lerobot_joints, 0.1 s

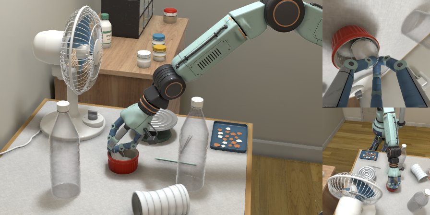R joints -48 54 71 -25 14 19, 486 576 806, 40 43 -81, 54 60 59, 0, tips 0 -8 146, 5 5 146, -6 5 144. Torso joints 216. Camera -472 1468 1596, 59 -67 -45, -73 -68 5
{"j1.pos": -47.6, "j2.pos": 54.0, "j3.pos": 70.6, "j4.pos": -24.8, "j5.pos": 13.7, "j6.pos": 19.1, "grip.pos": 0, "thumb_x.pos": 0.0, "thumb_y.pos": -7.9, "thumb_z.pos": 145.8, "index_x.pos": 5.4, "index_y.pos": 5.3, "index_z.pos": 145.6, "middle_x.pos": -5.7, "middle_y.pos": 4.8, "middle_z.pos": 143.8, "t1.pos": 216.4}

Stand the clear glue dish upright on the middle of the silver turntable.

{"j1.pos": -47.6, "j2.pos": 54.1, "j3.pos": 69.9, "j4.pos": -23.1, "j5.pos": 14.6, "j6.pos": 17.4, "grip.pos": 12, "thumb_x.pos": 0.0, "thumb_y.pos": 11.6, "thumb_z.pos": 133.2, "index_x.pos": -18.2, "index_y.pos": -10.7, "index_z.pos": 126.0, "middle_x.pos": 14.8, "middle_y.pos": -8.1, "middle_z.pos": 127.5, "t1.pos": 216.4}
